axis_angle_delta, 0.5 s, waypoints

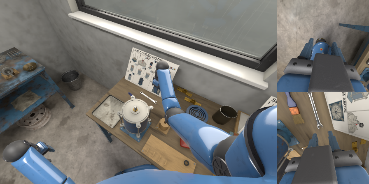R 629 -277 142, 0 0 -100, 55 -83 0, 35. L 336 446 131, 12 11 -99, 67 -75 0, 58. Base. Head -13 53. Camera 109 -10 862, 59 -14 -80, -22 -98 0

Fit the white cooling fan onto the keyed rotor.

right position: -0.3 -0.4 0.1; rotation: 0.79 -0.61 -0.06 0.4
left position: -0.3 -0.4 0.3; rotation: 0.80 -0.60 0.01 0.3
base: -6.7 -4.5 -14.3
head: 0.1 -0.1
